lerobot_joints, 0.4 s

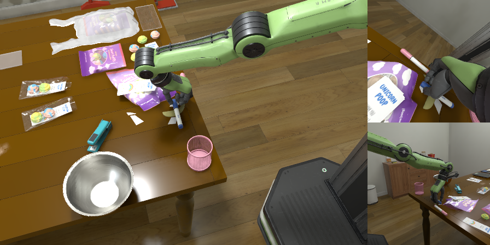R joints 59 18 15 -103 162, 535 -381 22, 13 0 -99, -99 -1 -13, 14, tips 16 32 123, 23 61 124, 7 62 124, -10 40 61. Torso joints 621. Camera 694 285 844, -16 -57 -81, -96 28 -1
{"j1.pos": 59.1, "j2.pos": 18.3, "j3.pos": 14.6, "j4.pos": -103.4, "j5.pos": 161.6, "grip.pos": 15, "thumb_x.pos": 15.5, "thumb_y.pos": 32.2, "thumb_z.pos": 123.4, "index_x.pos": 22.9, "index_y.pos": 61.0, "index_z.pos": 124.4, "middle_x.pos": 6.7, "middle_y.pos": 62.4, "middle_z.pos": 124.2, "ring_x.pos": -10.1, "ring_y.pos": 40.5, "ring_z.pos": 61.3, "t1.pos": 620.9}

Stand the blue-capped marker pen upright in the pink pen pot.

{"j1.pos": 59.3, "j2.pos": 18.3, "j3.pos": 14.1, "j4.pos": -103.1, "j5.pos": 161.6, "grip.pos": 23, "thumb_x.pos": 15.5, "thumb_y.pos": 27.7, "thumb_z.pos": 124.4, "index_x.pos": 23.5, "index_y.pos": 64.3, "index_z.pos": 125.4, "middle_x.pos": 6.5, "middle_y.pos": 65.3, "middle_z.pos": 125.2, "ring_x.pos": -10.1, "ring_y.pos": 40.5, "ring_z.pos": 65.4, "t1.pos": 620.9}
